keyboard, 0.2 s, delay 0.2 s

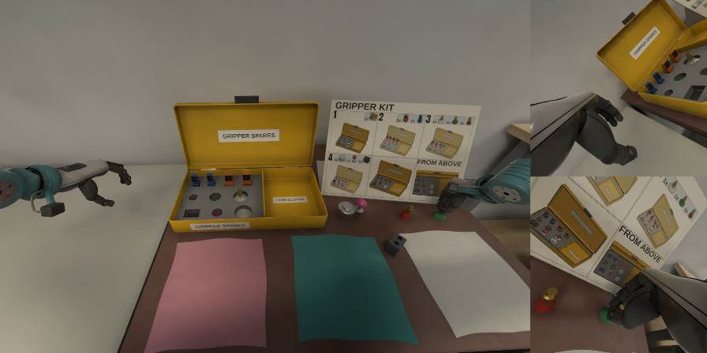R 521 460 383, 0 100 -1, 44 1 90, 6, tips 15 36 125, 21 56 126, 5 58 125. L -387 379 374, 7 96 26, -26 27 -93, 50, tips 15 -14 125, 21 -79 126, 4 -80 126. Base. Head -14 41. Camera 496, 0 66 75, 100 0 0

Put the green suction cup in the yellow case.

R> a22 r27 w2 q2 x6 L> x1
